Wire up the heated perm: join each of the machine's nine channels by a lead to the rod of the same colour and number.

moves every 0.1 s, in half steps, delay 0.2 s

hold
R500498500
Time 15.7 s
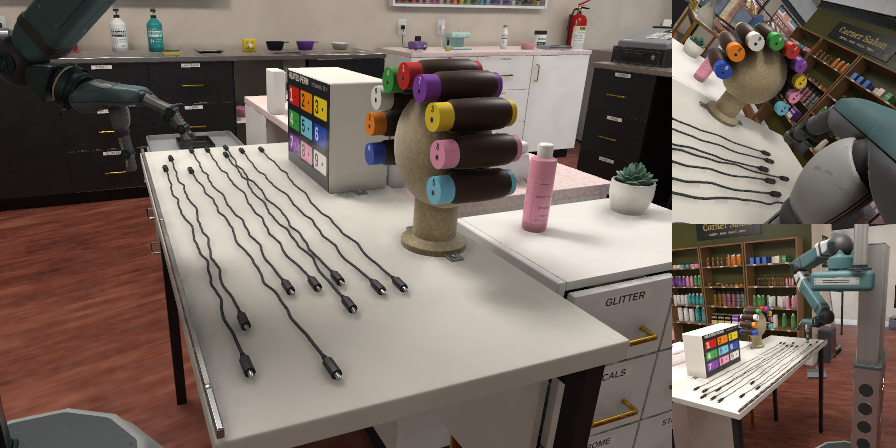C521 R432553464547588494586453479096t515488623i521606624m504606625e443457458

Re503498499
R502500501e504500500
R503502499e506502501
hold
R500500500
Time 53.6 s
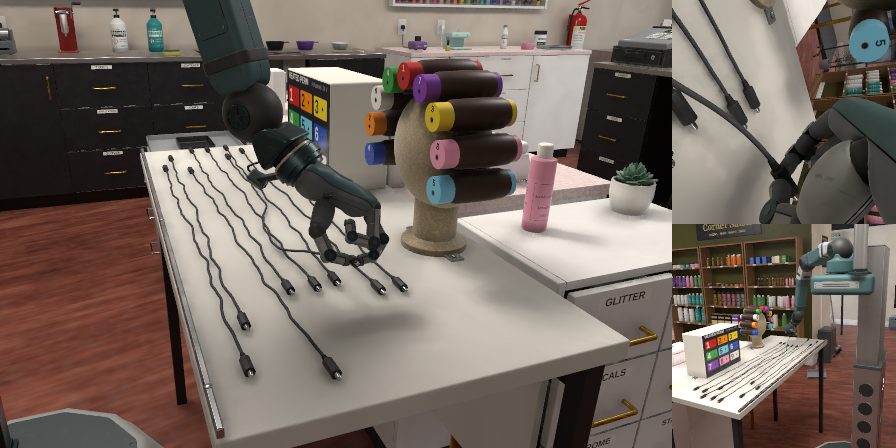C521 R507571411511582444595508530001t518535606i519557608m507545562e441443442

R481422511485472526500t502517490i504483488
R483444527488470525500t503519488i505481486
R486468544489468524500t503521486i505479484
R490484555490466522500t503522485i505478483
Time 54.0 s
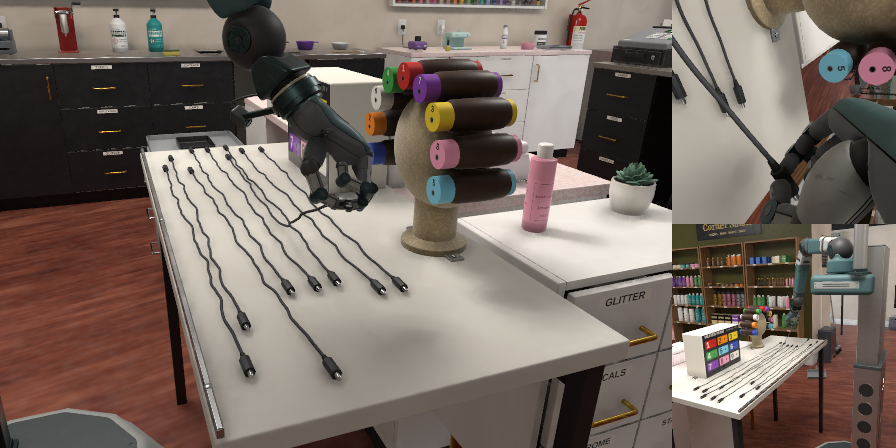C521 R503555413508578438584528546001t517535605i519556608m507545562e440425444

R492500565491466520500t503521487i505480484
R492506569492466518500t502517491i504483488m500501499
R491512571492466516500t502513494i503486491m500501498
R493512572491464515500t501509496i502489494
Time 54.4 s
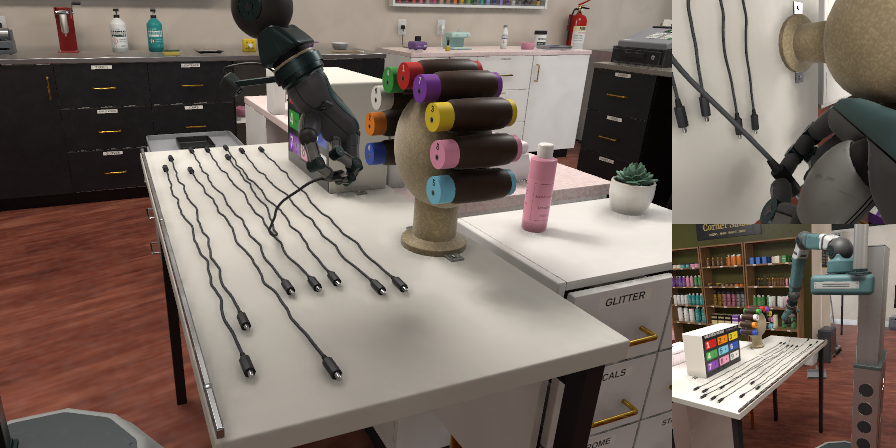C521 R501553424512575435569541560000t517536605i519556607m507545562e441421451

R495510573491464515500i502489493m499500500
R495510573492464516500m500499501
R496510571493464514500
R495510568493464514500
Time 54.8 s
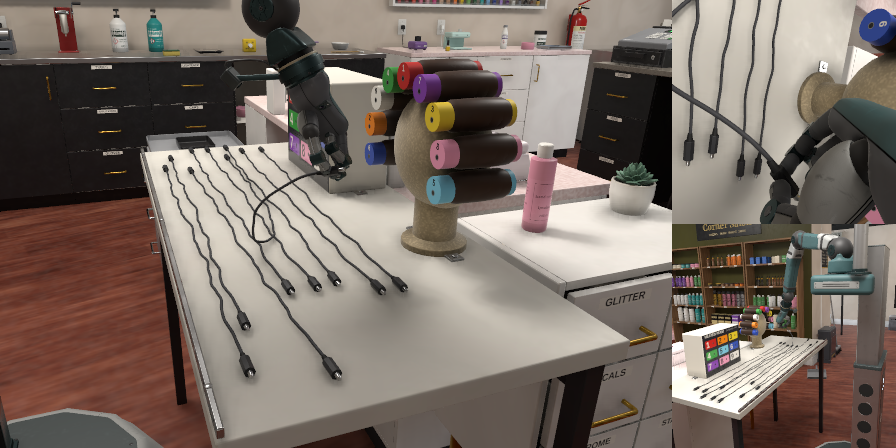C521 R500555438520573435546552572001t517535606i518556608m506546561e443421459

R495510568493464514500
R496508569493464514500
R498508570493464514500
R499508568494464513500
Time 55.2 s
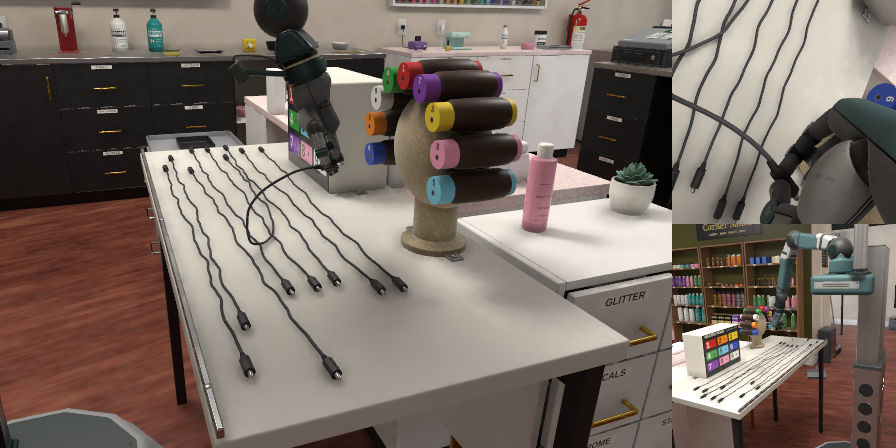C521 R500558454530572438518560578001t517535606i519556608m507545562e444422467

R499510568492462512500
R502510567494462513500
R506510567494464513500t502511494i503488492m500500501
R516510565495468511500t502514492i503486490
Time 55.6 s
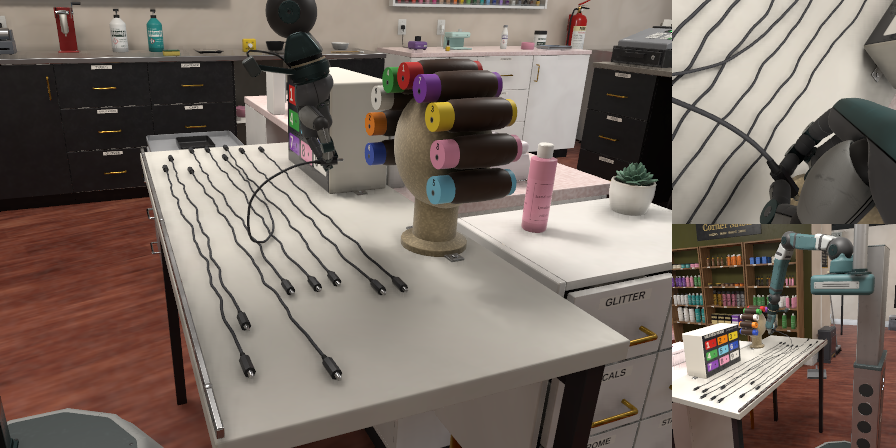C521 R500559466539572443494564577001t517535606i519556608m507545562e445424476

R528510557496474509500t503516491i504484489
R537510548497480505500t502518490i504482487
R535508534498488504500t503521488i505480485
R528506520499494502500t503523486i505478483
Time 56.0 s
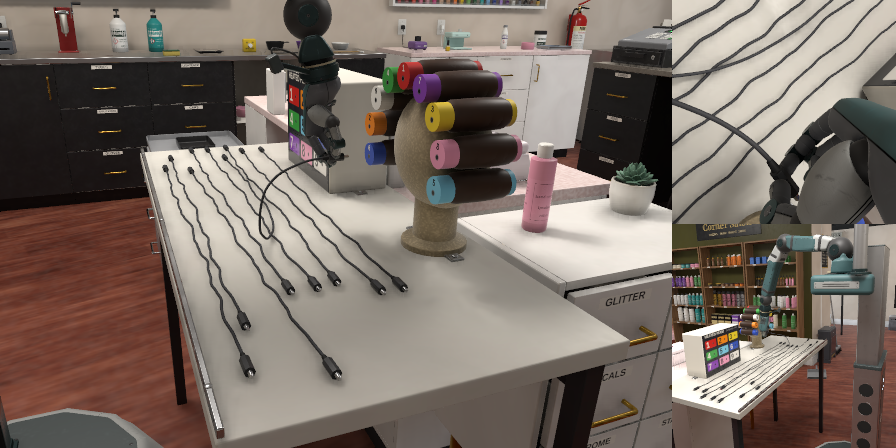C521 R505561478545573449474565571001t517535606i519556608m507545563e446429482

R516502508
R505500503t503519489i505481486m500500499
R502498501501500498500t502515492i503484489m500501498
Rt502511495i503487492
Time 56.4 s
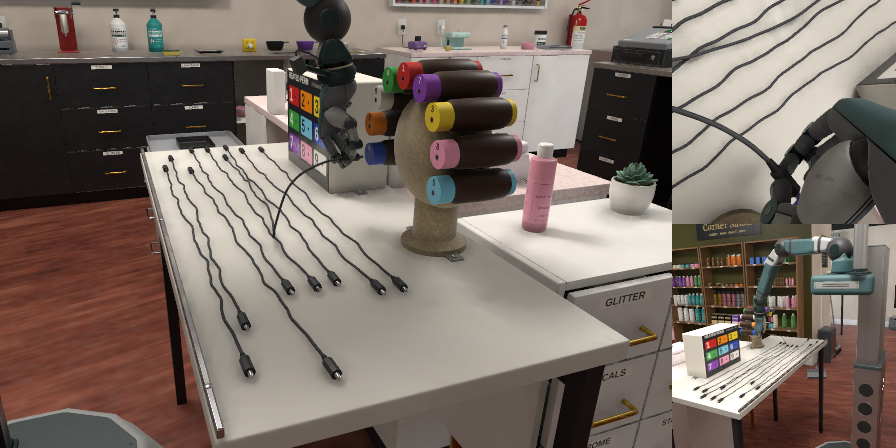C521 R510562482546574451470565569000t517535605i519556608m507545563e446433484

Rt502509496i503489493
Rm500500501
hold
hold
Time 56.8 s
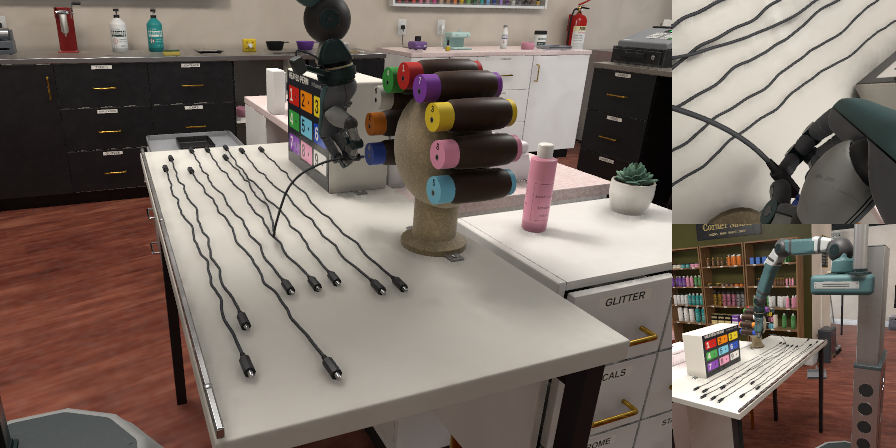C521 R510562482547573451470566569001t517535606i518556608m507546561e446432484

hold
hold
R503500504499500502500
R505502504
R506502505499498502500
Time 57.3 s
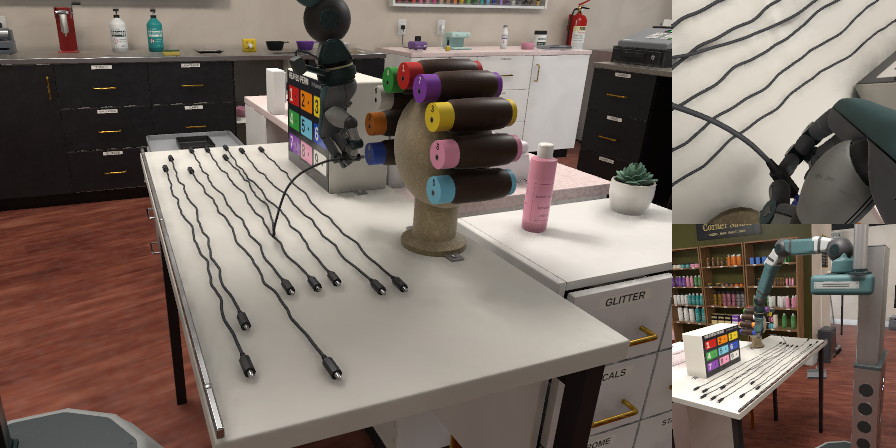C521 R510562482546574451470565569001t517535606i519556608m507546562e446433484

R507500503
R509500504
R509500504
R509500504
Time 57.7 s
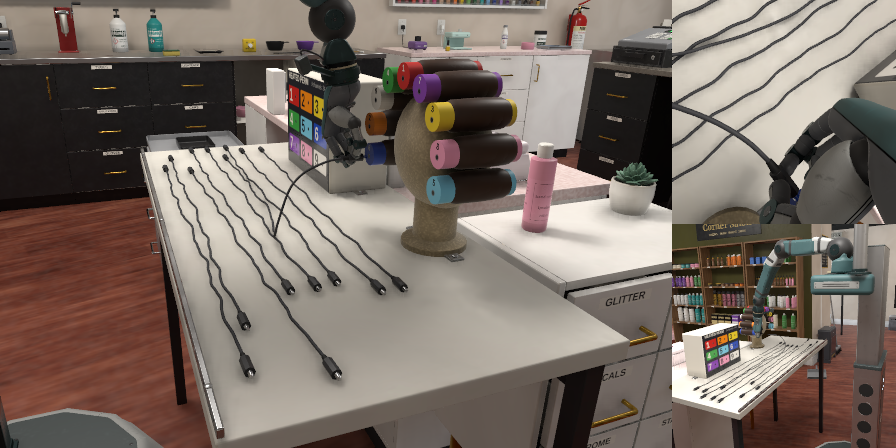C521 R512563483546574451469565569001t517535606i519556608m507546562e446434484

R512498503501500498500
R510500502500494491500t501511495i503488492m500499501
R507500503500488482500t501514493i503486490
R507498503499486478500t501516491i504484488
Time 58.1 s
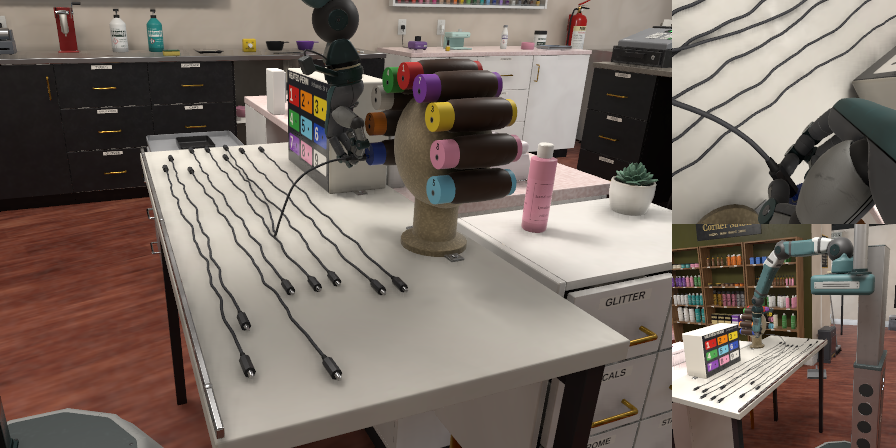C521 R513563484550572452469566568001t519534606i519556608m507545562e446435485

R505498503499484478500t501519489i504482486
R506496501497484479500t501521488i505480485
R505496503497484479500t501523486i505479483
R505496503498490486500t501523485
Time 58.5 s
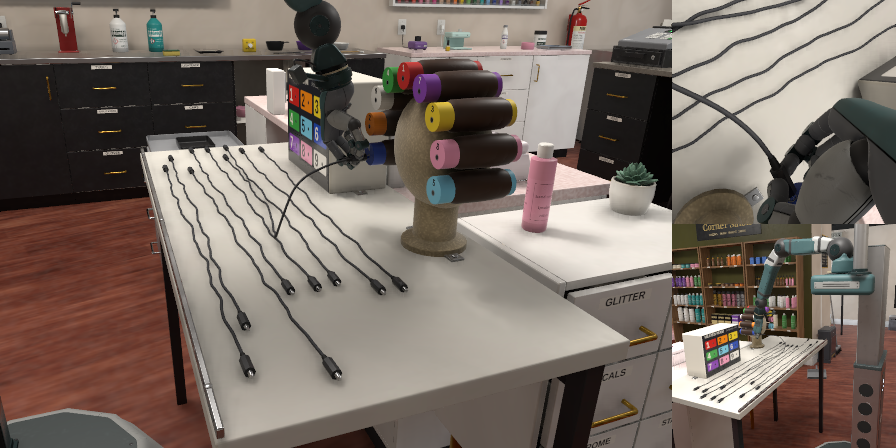C521 R513563484565563457472572564001t519535606i519556608m507545563e446432485

Ri505478482
R505494503499498497500
hold
hold
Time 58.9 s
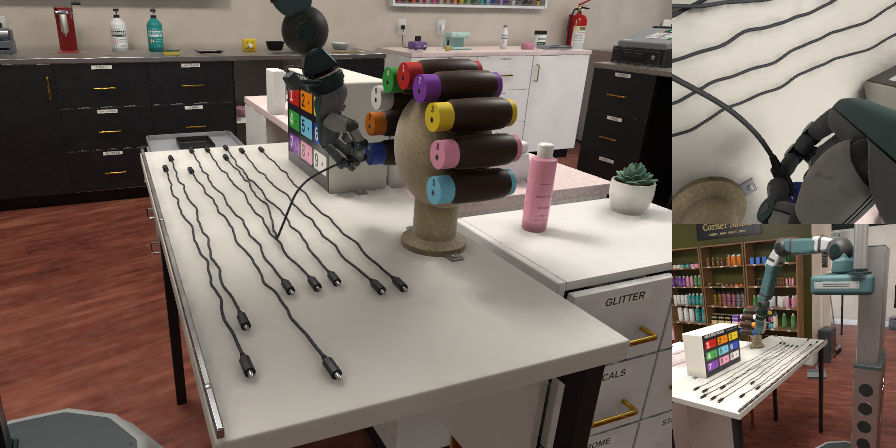C521 R514563484569560459473573563000t520535606i519556608m507545563e446432484

R507494503499500506500
R512492503498500514500
R514492504498500519500
R516492503496500518500
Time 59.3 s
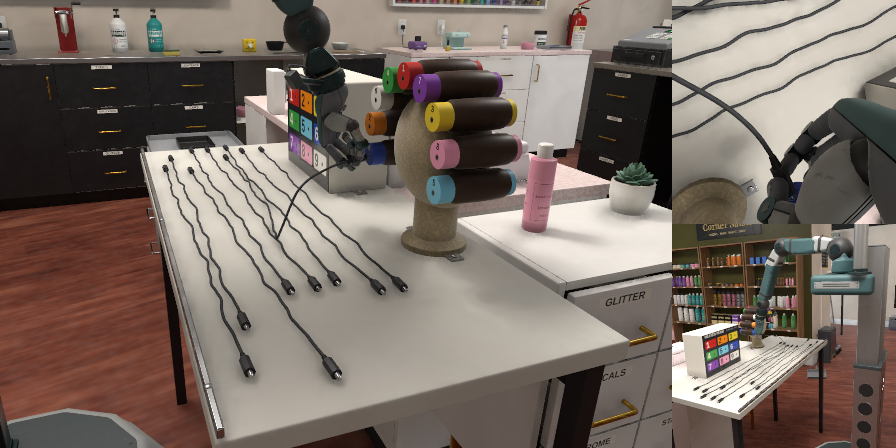C521 R514563484566563459469572562000t520535606i519556608m507545563e446432484

R520492505
R521494508498500504500
R521494508500500500500
R523494508t501522485i505478484
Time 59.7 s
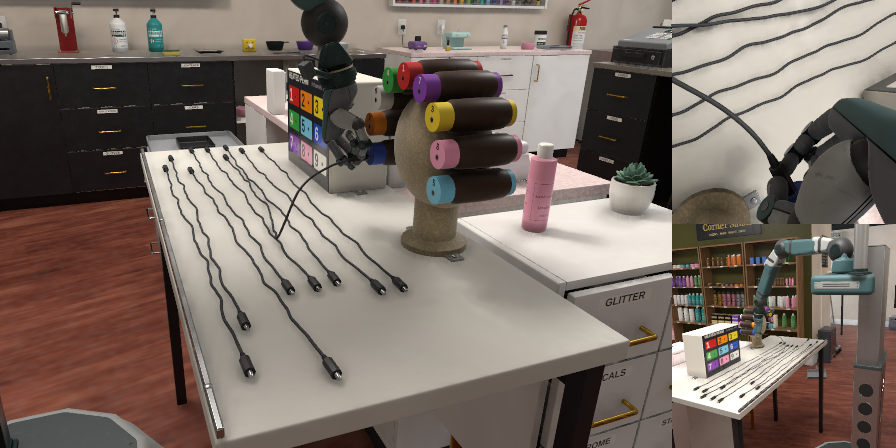C521 R514563484560568458463570561000t521536606i519556608m507545563e446434484

hold
hold
hold
R508496502
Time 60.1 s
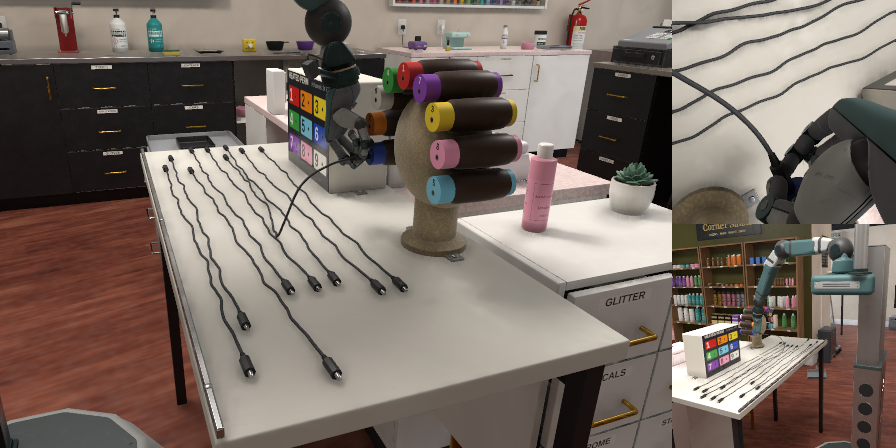C521 R515562484559569458462570561000t521536605i519556607m507545563e446435485

R502498501t500517490i504483489
R502498501t500506497i501493497
Rt500499500i500501500
Rt500497501i500503500
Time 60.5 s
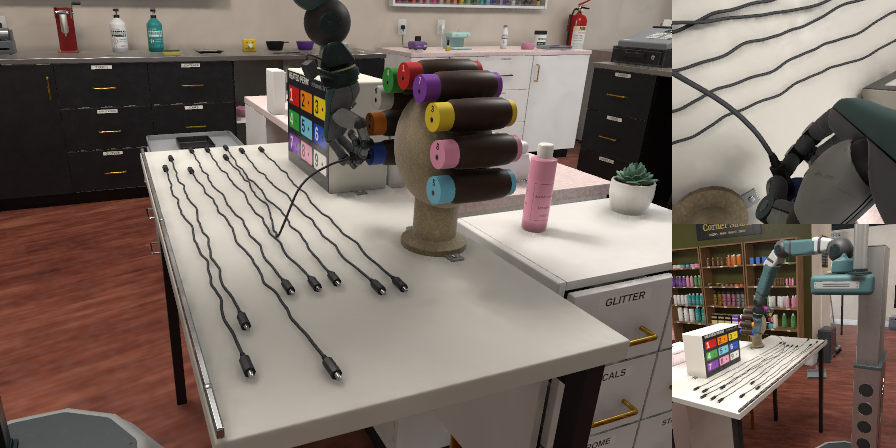C521 R515562485560568458463570561001t521535606i518557608m507545563e446434485

Rt500495501i499505500
Rt498493500i499508499m500499505
Rt497495500m500498507
R498500499t497499500i499503500m500499509
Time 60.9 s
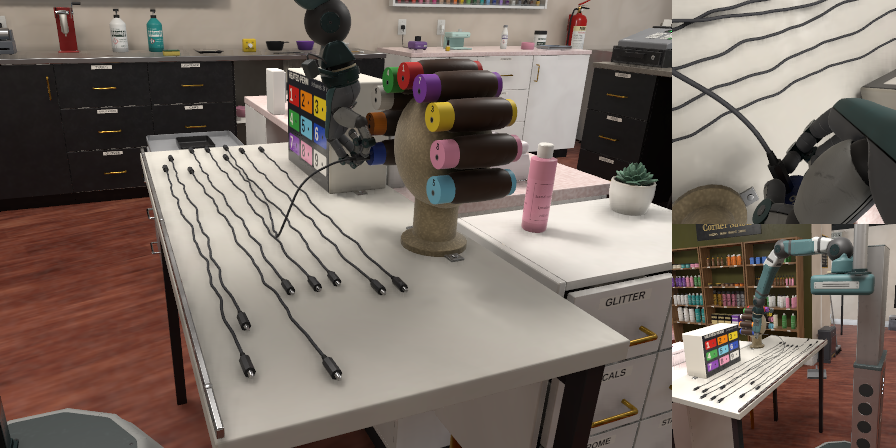C521 R516562485560568458463570561008t521530607i518562608m507544564e446434485

hold
R496494505500498500500i500499500m500501504
R491488509
R484478510500498500500
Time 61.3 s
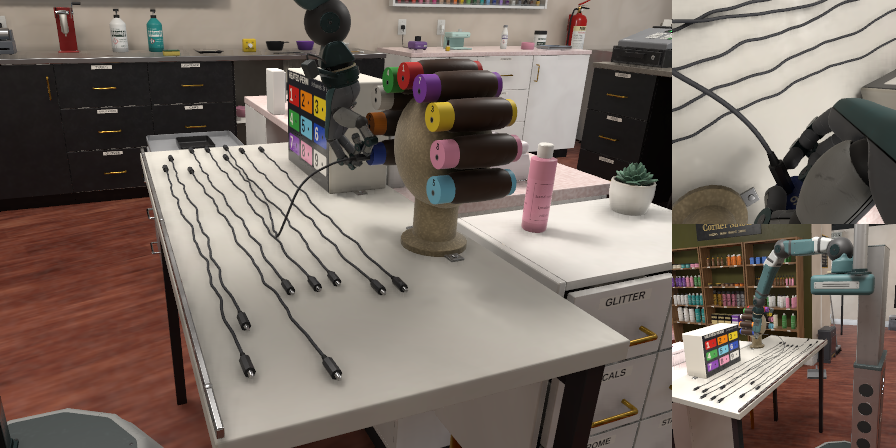C521 R515562485560568458463570561011t518529607i517565608m507543573e446433485

R473470510500498500500
R457458502
R442446493501500498500m500500501
R436432486503508495500
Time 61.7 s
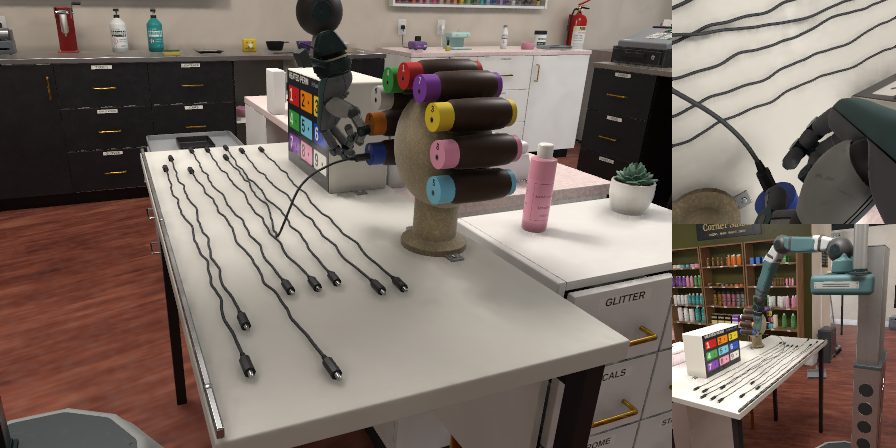C521 R508555486561568459462570560011t518529607i518565607m507544573e444425486

R438428482506516492500t499494500i499506500
R455436483510526487500t498484505i498518507
R476450485512530484500t498481513i498524517
R495472478512532484500t498480517i499516516
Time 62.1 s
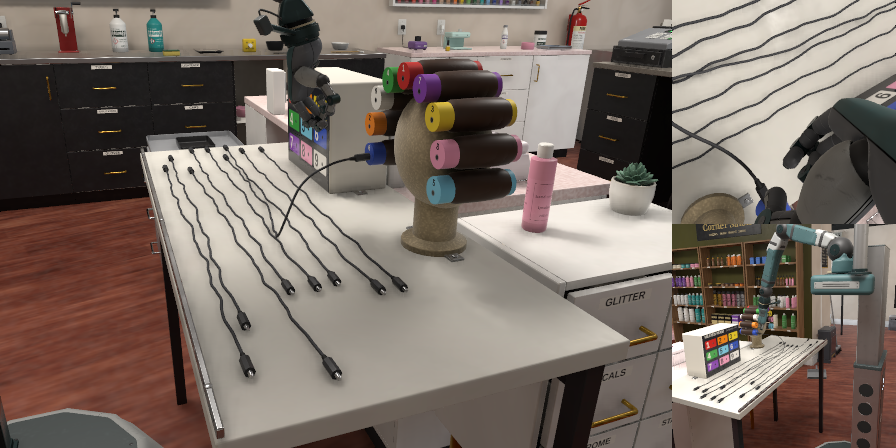C521 R498542484561566456473570566019t517523608i516571609m507544574e439407485

R506492472514532484500t501488512
R513510467514534484500t501493505i500502502
R520520463515534483500t500498501
R523528460515532483500t500499500
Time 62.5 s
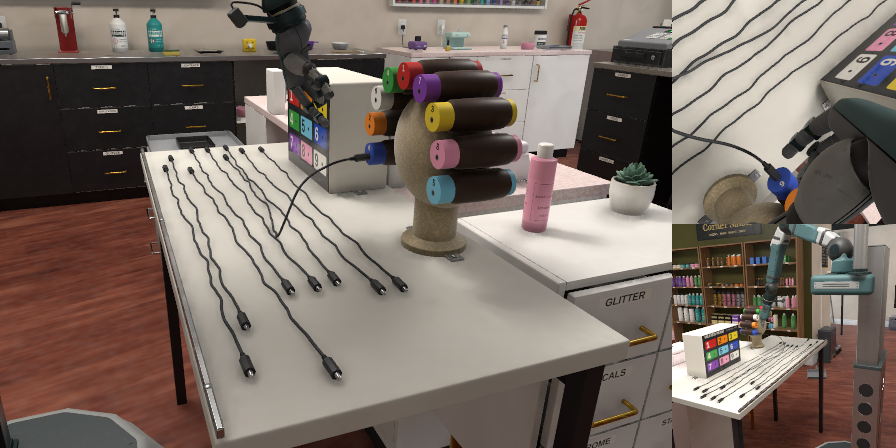C521 R498539478557563448498565576047t517504624i515589625m507544574e438404481

R524532458515532483500t499499500
R525534456514532484500t499500500
R526534455515532483500t499500500
R527532453515532483500
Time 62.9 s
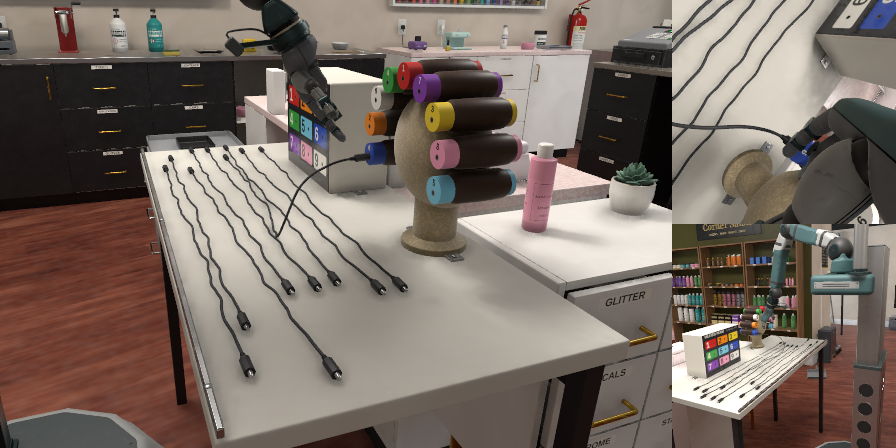C521 R502545470552563442523555580049t516503624i515590625m507544574e441412476

R524532454517532483500
R522532453517530482500
R523532451516530481500
R524530449516530481500
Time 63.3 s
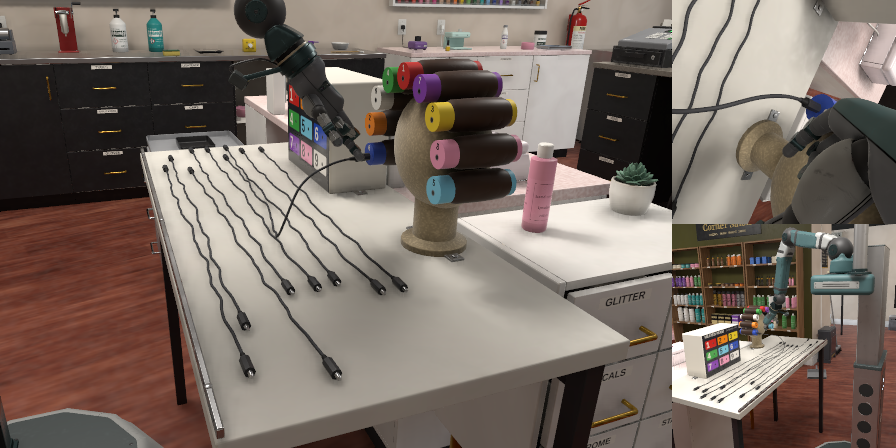C521 R507552460546564438547541578049t515503624i515590625m507544574e444421470

R522530448517530482500
R522530448518528480500
R520528448516528479500
R519528445516528479500
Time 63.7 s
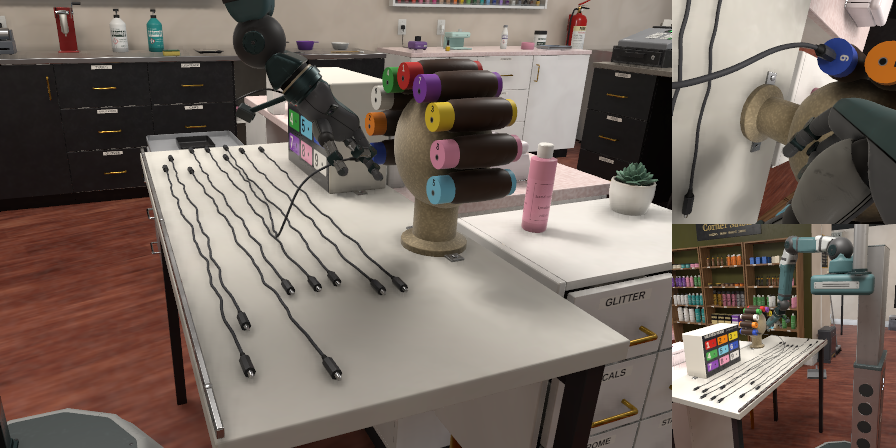C521 R512559449541566437568524569049t515503624i515590625m507544574e446430464

R519530445519528478500
R519530445519528478500
R521532446519526478500
R530540450517522477500
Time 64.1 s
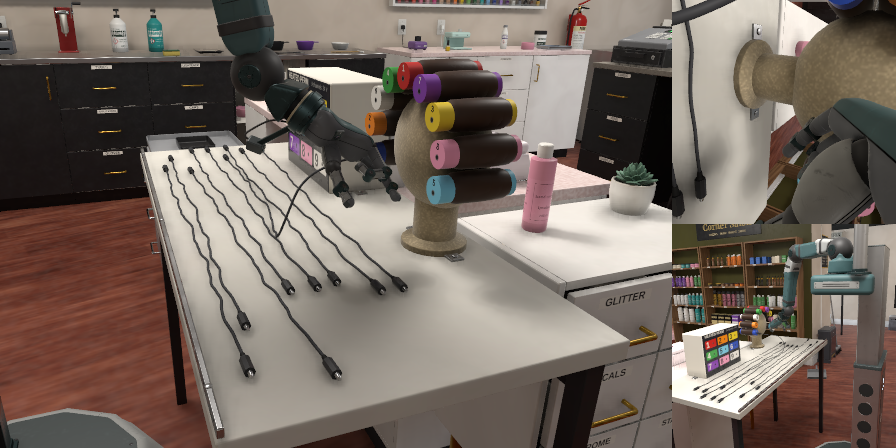C521 R516566436538568438584502554049t515503624i515590625m507544574e446441457

R539548459516520479500
R548550478512512484500
R548546496508506488500
R540536508504500495500
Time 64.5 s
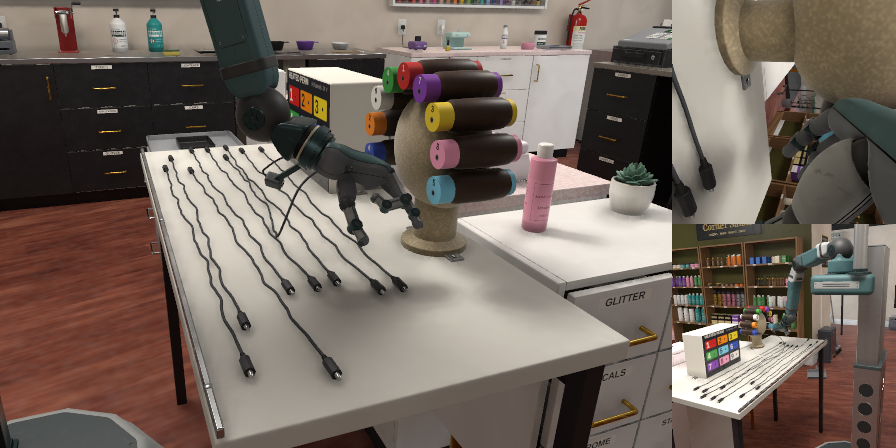C521 R523574429540570440589487544049t515503624i515590625m507544574e443458454

R530524512501498498500
R517512510
hold
hold
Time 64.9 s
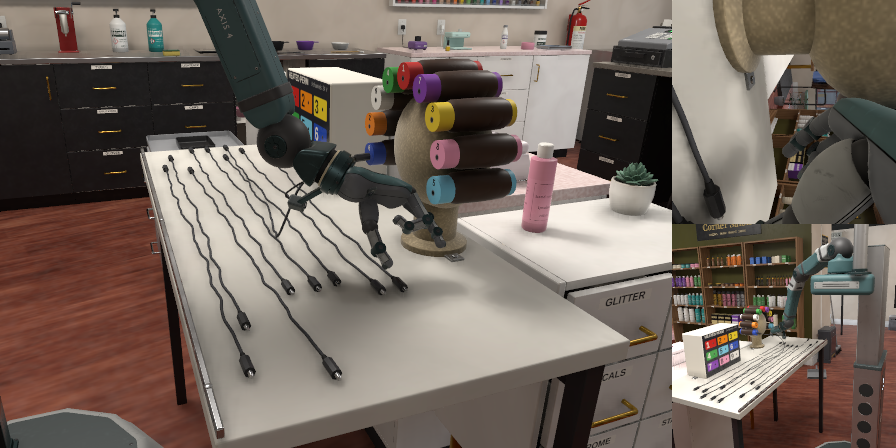C521 R529580430542570442588484544049t515503624i515590625m507544574e441468455

hold
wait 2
R502510501
R504522500
R502530501
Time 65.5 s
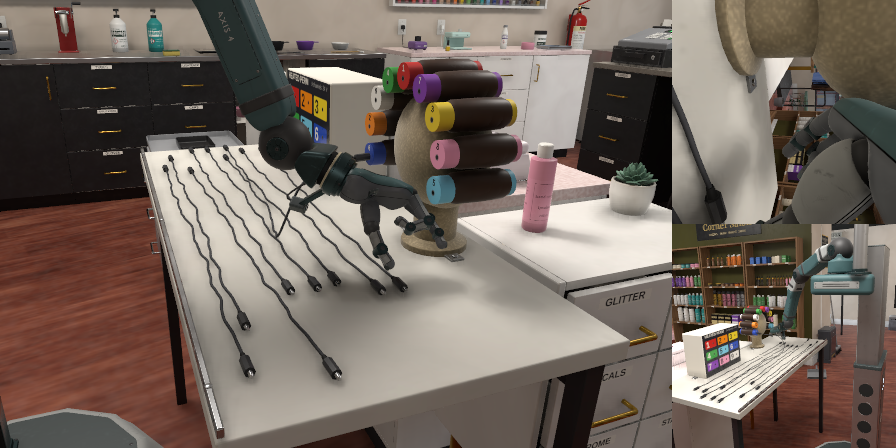C521 R530580431542570442588483544049t515503624i515590625m507544574e441469456

R502530501
R500524500
R502516501
R504508502
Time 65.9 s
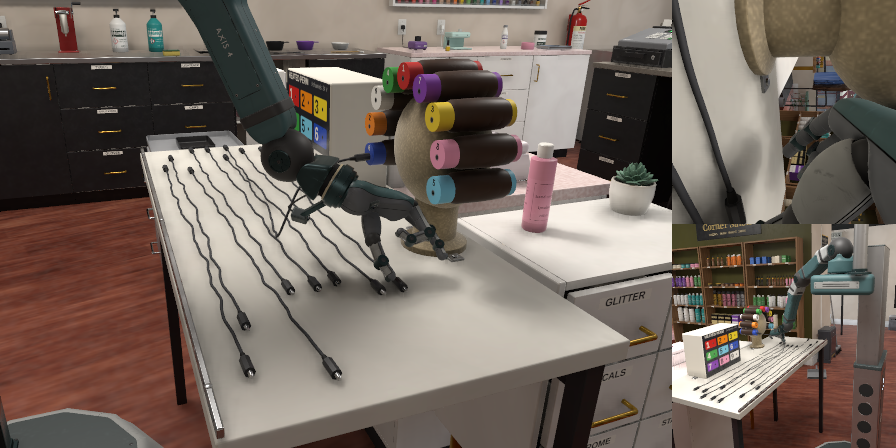C521 R530586431542570442588484544049t515503624i515590625m507544574e438477456

R506504505
R511502505500498500500
R514500507
R520498509
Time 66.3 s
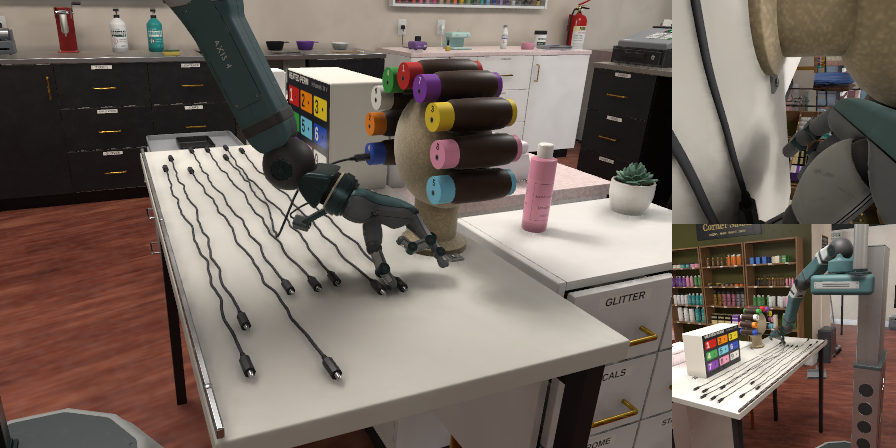C521 R531587431542570442588484544049t515503624i515590625m507544574e436480457

R522498510500498500500
R518500508
R513500506
hold
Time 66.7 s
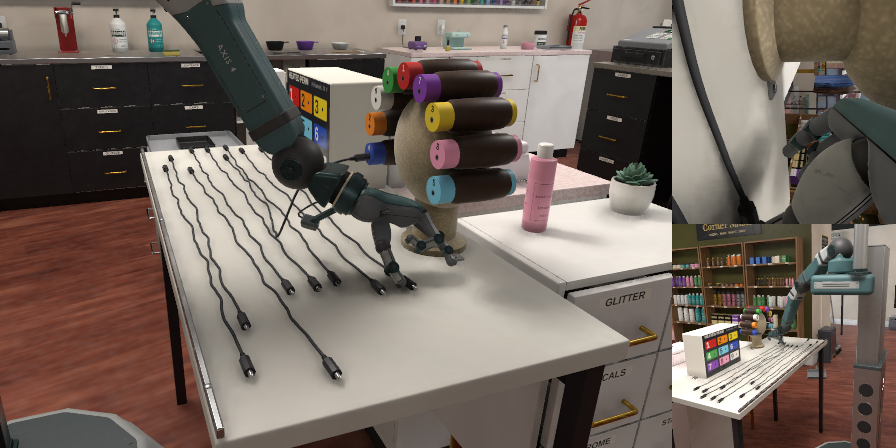C521 R535587432543570443588484545049t515503624i515590625m507544574e435484458

hold
hold
R487490494501502503500t501505496i500492490
R471480486502504505500t502511489i501488483
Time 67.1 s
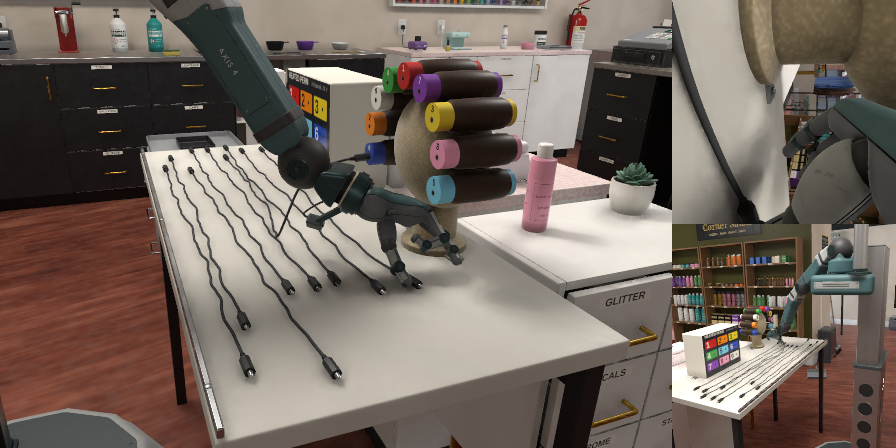C521 R536587433543570443587484546049t515503624i515590625m507544574e434485459

R451472477502506510500t500511483i501489484
R439474469504508515500t500509486i501491491
R439484465503508517500t500509492i501490498
R447500466504508515500t501509497i501495500
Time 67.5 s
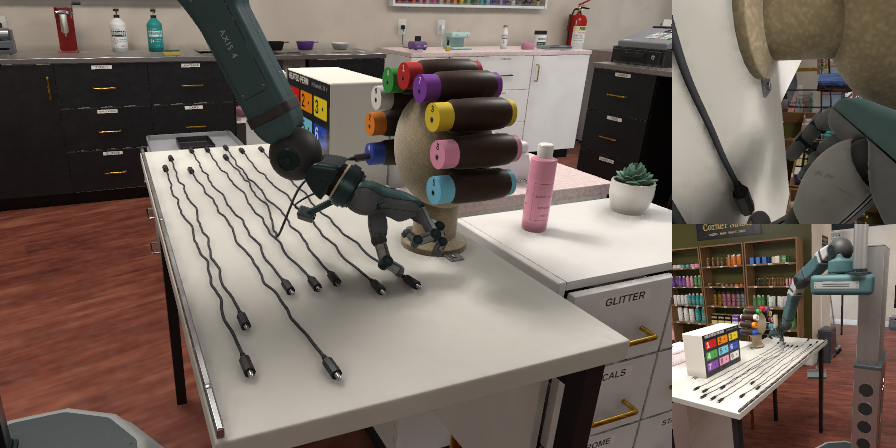C521 R529584430538572443589487543031t517515612i516577609m507544574e441468455

R461514471503506512500t501505499i501495500
R477518478503504508500i500497500
R486514487
Rt500502500
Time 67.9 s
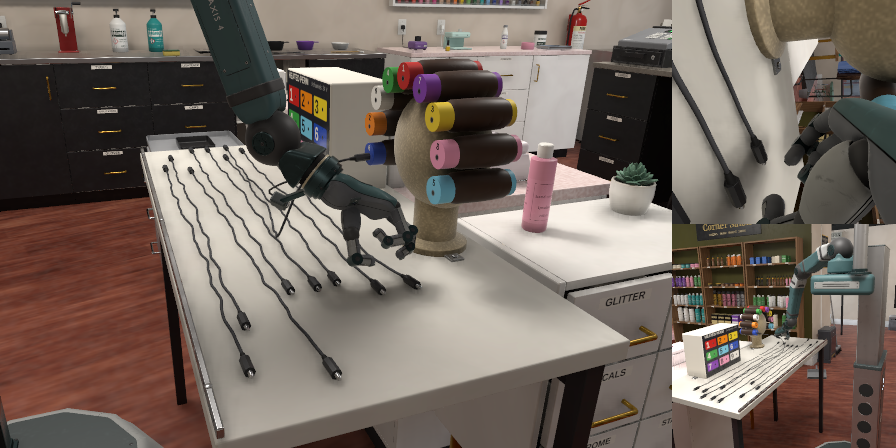C521 R519585424528577443592495538018t517523607i517568608m507544574e441464451

R499500497500500500500t500504500
R501500498t500502499i501497499m500500499
Rt500501500i500499500m499500500
R500504500495496497500t500503499i501496499m500500499
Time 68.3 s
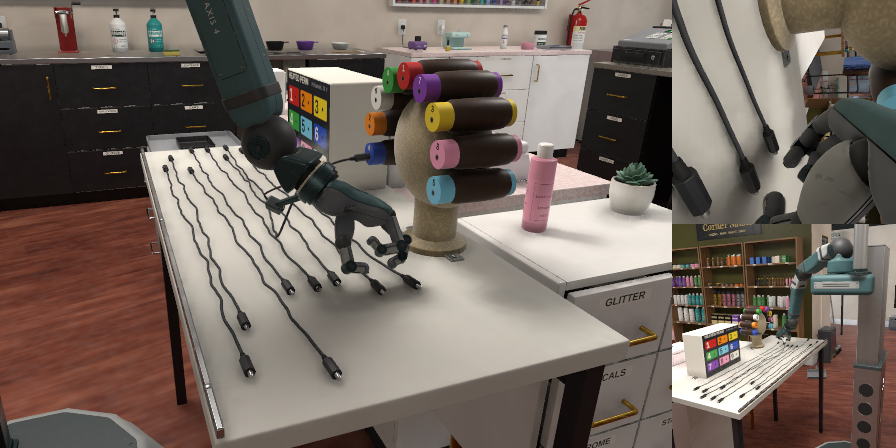C521 R518585423527578443592496538015t517526607i517567608m507544574e441464450

R499512502491494496500t500501500i500501500m500500501
R499526502487492494500
R499536502489492495500
R500536500493496497500
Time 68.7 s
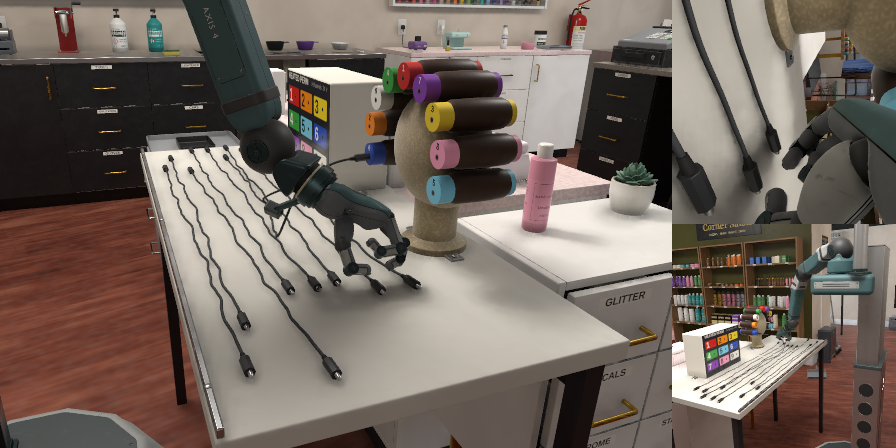C521 R518587423530575441591495540012t517527606i518565607m506544574e440468451

R500526500496498498500
R500514500
R499506502
Rt501499501
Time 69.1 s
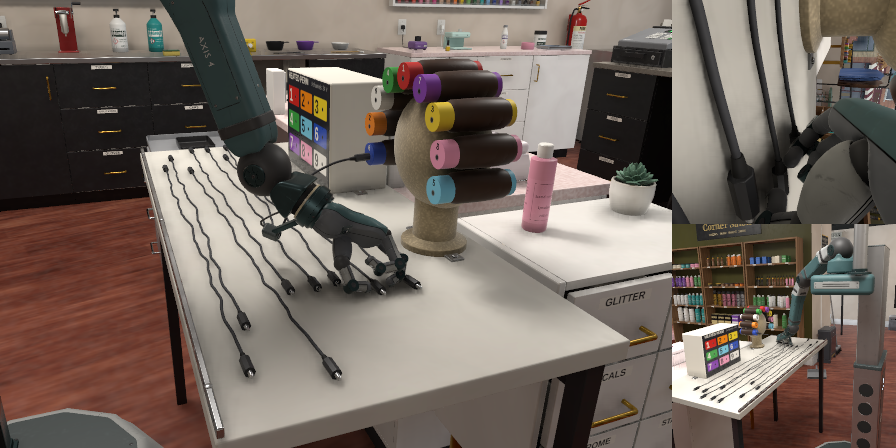C521 R518593423533571438590496543013t516527605i518567608m506544575e437476452

Rt501504501i500495500
hold
hold
Rt502503500i501495500
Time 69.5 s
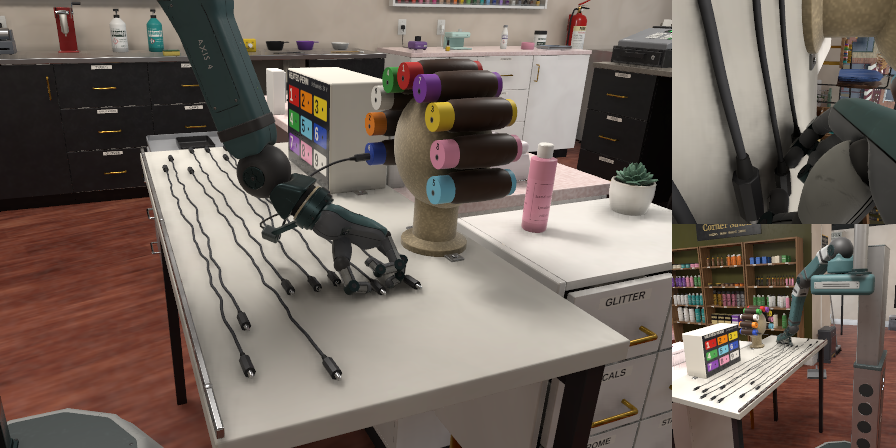C521 R518593423533571438590496543010t516529606i518564608m506544575e437476452

Ri501495500
Rt502502500
Rt501503500i500495500
Ri501495500
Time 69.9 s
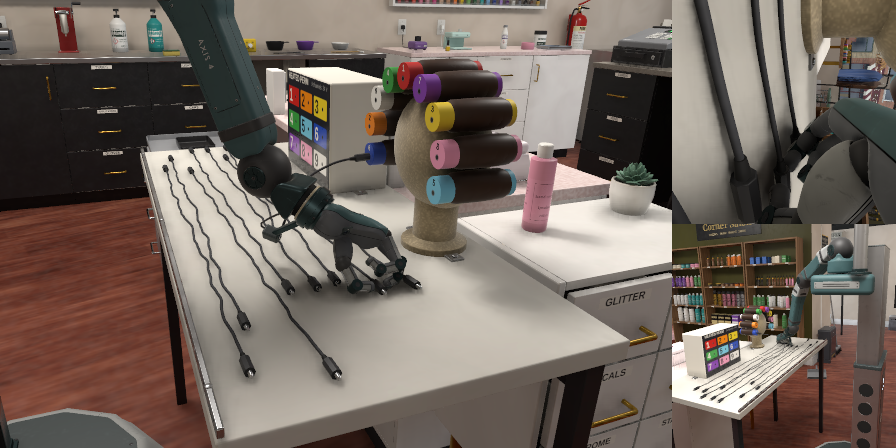C521 R519593423534571438590495543005t517532606i518560608m506544575e437476452

Rt501503500i501495500
Rt501503498i501496497m500500499
Rt502512493i502487492m500500497
Rt503521487i504480486
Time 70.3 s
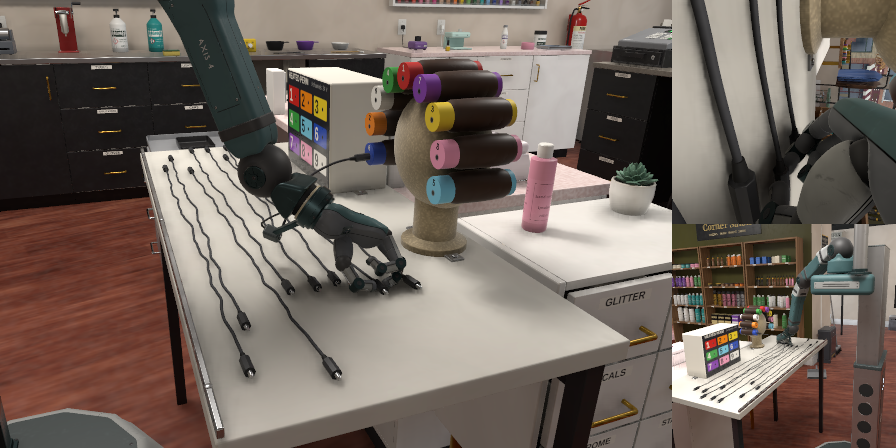C521 R519592423534571438590495543002t517534606i519558608m506544575e437476452

Rt504523486i504479485m500500497
R493506501t504523485i502478484m500500497
R496496498i504477484m500500497
R499484497t504524484m500500497
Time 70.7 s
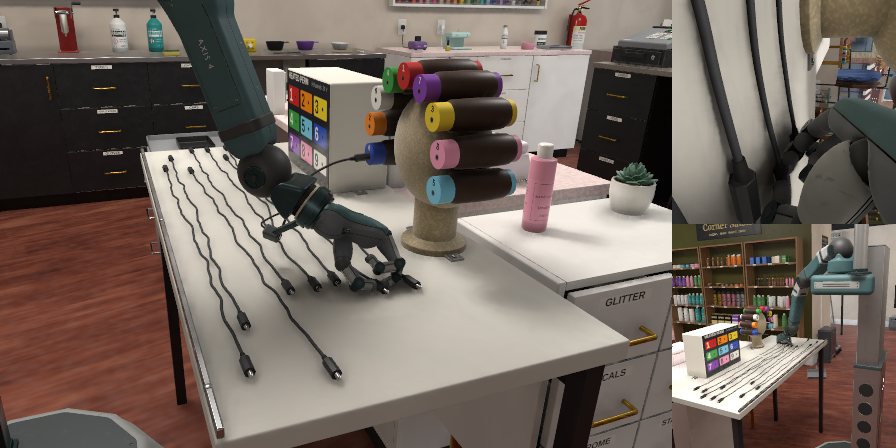C521 R518593423534571438590495543001t517534606i519558608m507544571e437475452

R500474500t504523484i505478484m500500497
R500464500t503520487i504482487m500500497
R500460500t502516490i503485490m500500497
R501466498t501512493i502489493m500500497
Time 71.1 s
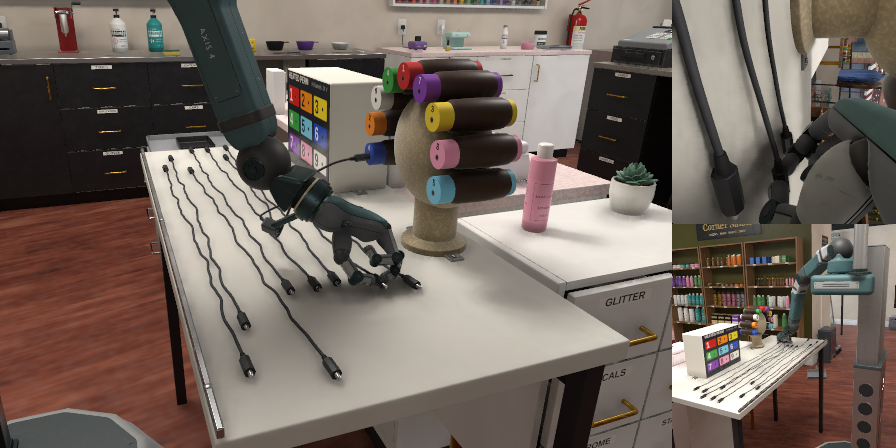C521 R518588423533571438590496544001t518534607i519557608m507544567e439470451

R501476498m500500497
R498488499
hold
Rm500501499
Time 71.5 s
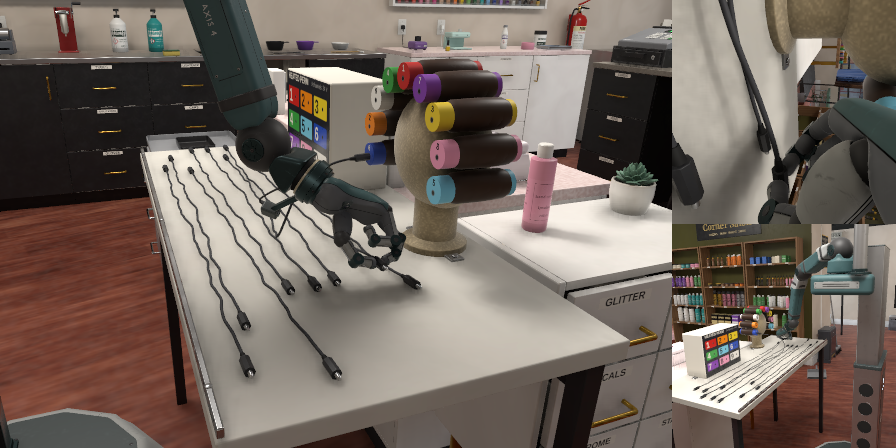C521 R518583423533571438590496543002t518534607i518557608m507544563e441463451

hold
hold
R497488505496496503500
R494474513492492507500
R491458520486486511500
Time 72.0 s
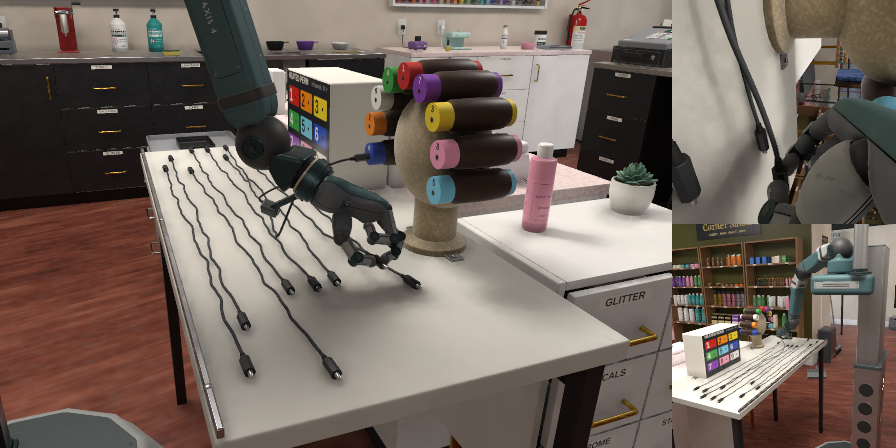C521 R518582424533571438590497544002t518534607i518557608m507545563e441462451

R486450525481480513500
R485442528479476517500t501513492i503488493
R481438531478476518500t501516490i503486491
R481436531478474518500t501518489i503483489
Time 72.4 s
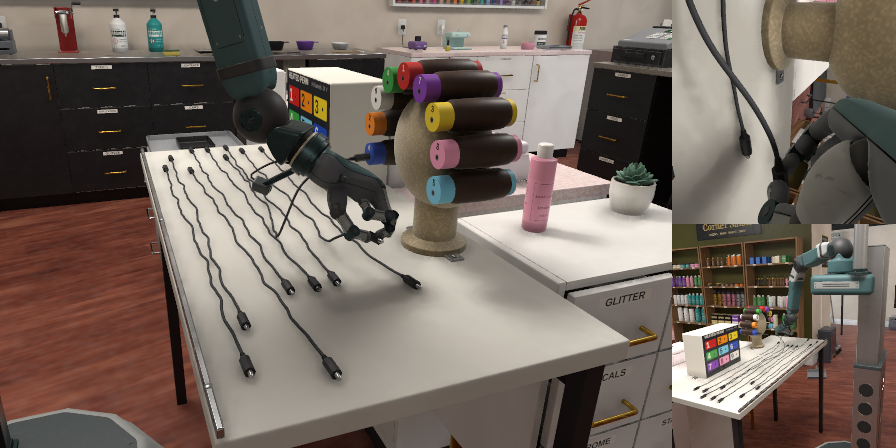C521 R515570429536565433581513557002t518534606i521557608m507545563e444449453

R481436531477474516500t502520487i502481486
R481442531477472516500t503522485i504479484
R480448533479472517500t504524483i505477482
R480458539479472517500
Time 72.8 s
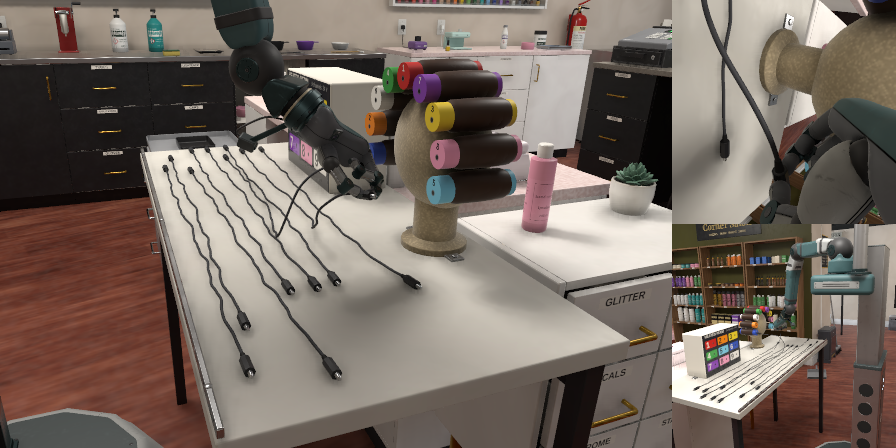C521 R511558436542559431567532567002t517534606i518557609m507545563e445433457

R480464543480472515500
R479474545481470513500t504523484i505478483
R479480550481470513500t503519487i504481486m500501499
R478488552481468513500t502515490i503485489m500501498
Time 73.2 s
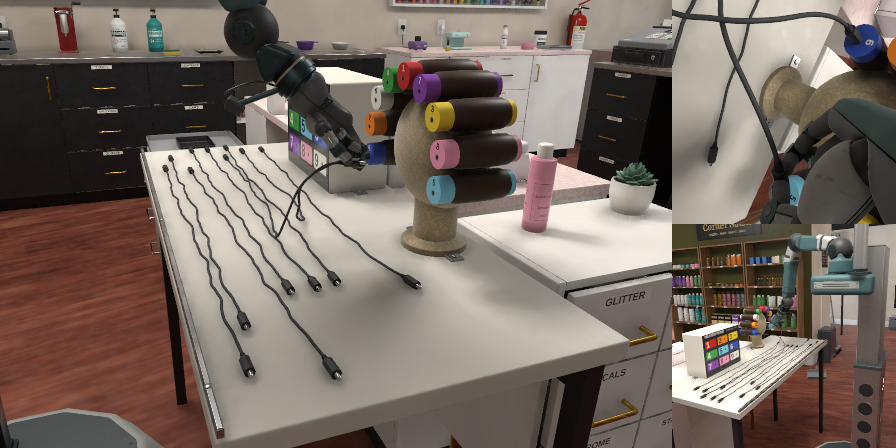C521 R507551445551554433548548574002t517535607i519557609m507545562e444422462

R477492553481468511500t501512493i502488493
R479496554482468509500m500499500
R478496556484468510500
R478496556483468512500
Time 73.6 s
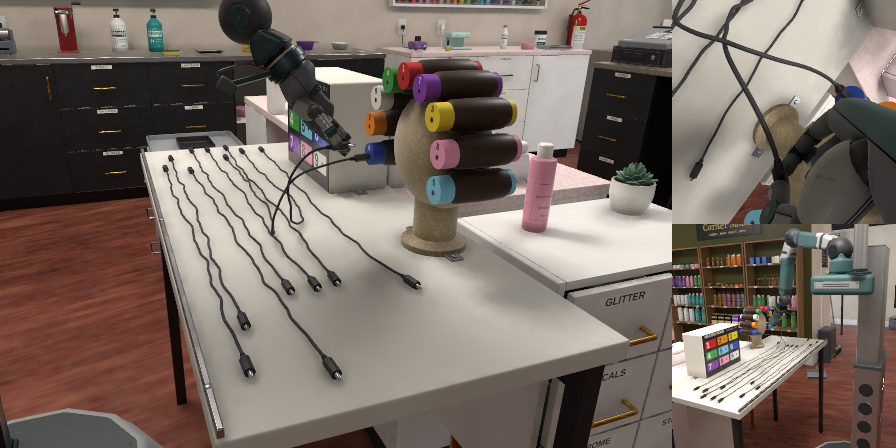C521 R504549455560550438529559575002t517534607i518557609m507546561e443418468

R479494554484468510500
R479496554484468510500
R482496553482466509500
R489496552482466509500
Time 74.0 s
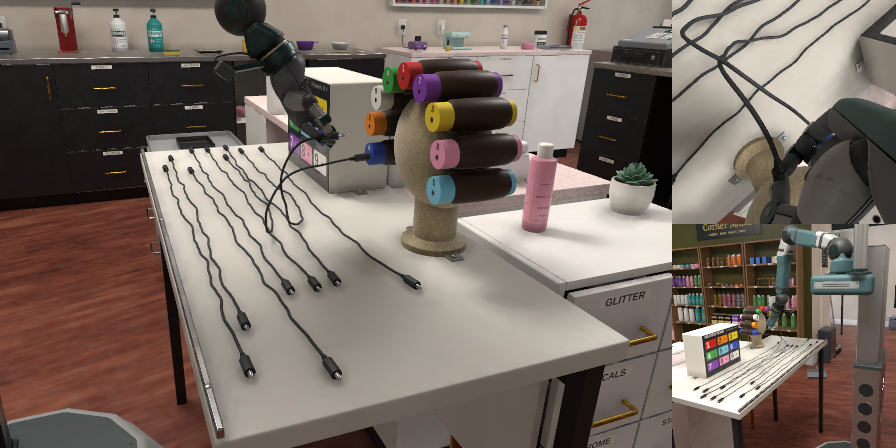C521 R500548466570548447507569572002t517534607i518557609m507545561e443415475

R497496549483466508500
R514498542485470508500
R529500531485472508500
R544504525488476507500
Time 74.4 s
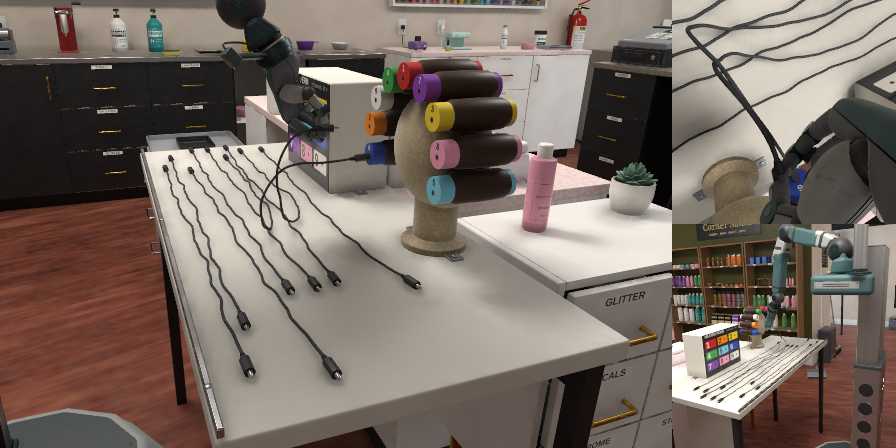C521 R501547477579547460484578561002t517534607i518557609m507545561e442414481

R550506521491482505500t502512493m500500501
R543506518495490502500
R530504512499494502500
R514502507
